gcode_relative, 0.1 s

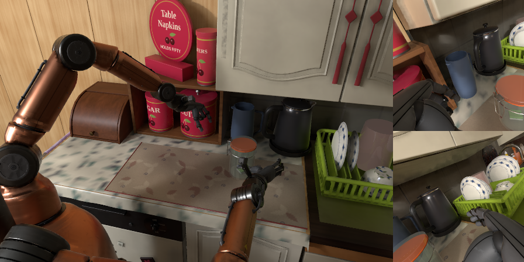R 700 -11 139, 31 92 -25, 95 -32 0, 81, tips 13 -31 89, 18 110 90, 4 111 91, -11 111 88. L 633 216 197, 27 -44 -86, -85 -52 0, 40, tips 12 -3 105, 13 -75 105, 5 -37 62, -8 -34 56. Camera 133 -594 741, 42 74 -52, 87 -50 -1

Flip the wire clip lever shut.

T1 G91 G1 X-0.2 Y-0.3 Z0.2
T2 G91 G1 X-0.5 Y0.2 Z-0.1 A0.0 B0.0 C0.0 S40.0
